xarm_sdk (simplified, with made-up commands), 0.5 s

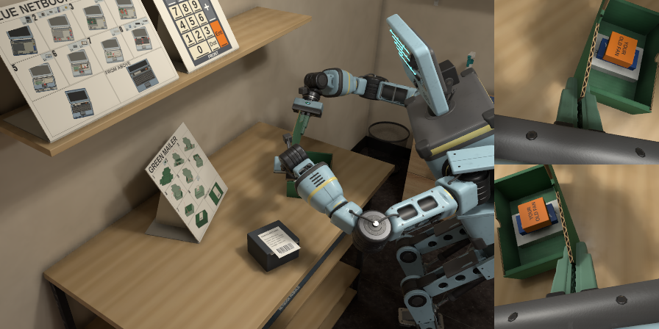R 586 -176 136, 21 69 -70, 97 -24 6, 2. L 609 95 132, 10 -70 -70, -99 -9 -6, 2. Base. Camera 524 1472 1075, 14 -82 -55, -99 -15 -2
right.set_servo_cartesian([586.0, -176.4, 136.1, 175.5, -45.7, 79.1])
right.set_gripper_position(16)
left.set_servo_cartesian([608.9, 95.5, 132.1, -175.3, -45.1, -88.3])
left.set_gripper_position(16)
base.move(0.0, 0.0, 0.0)

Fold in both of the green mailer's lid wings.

right.set_servo_cartesian([574.4, -172.9, 134.6, 173.8, -46.9, 66.6])
right.set_gripper_position(4)
left.set_servo_cartesian([597.7, 93.4, 130.8, -173.5, -46.3, -75.8])
left.set_gripper_position(0)
base.move(-0.2, 0.0, 0.0)
